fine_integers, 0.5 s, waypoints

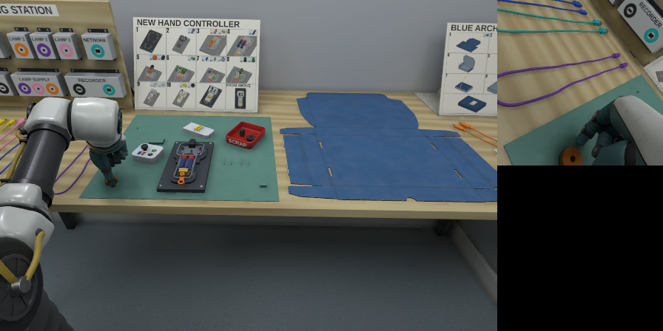R 356 -222 19, 1 1 -100, 94 35 1, 19, tips 15 23 124, 15 71 125, 6 44 74, -10 40 66, -21 39 59. Base. Camera -224 -463 458, 79 -12 -60, -14 -99 1
35584,-22245,1866,17861,25805,161,1904,1474,2319,12409,1499,7093,12518,634,4352,7406,-1010,3991,6608,-2140,3866,5928,0,0,0

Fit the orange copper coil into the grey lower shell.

35599,-22219,1363,17862,25789,178,1390,1478,2657,12403,1499,6693,12518,618,4291,7334,-1018,4002,6536,-2066,3882,5893,0,1,2
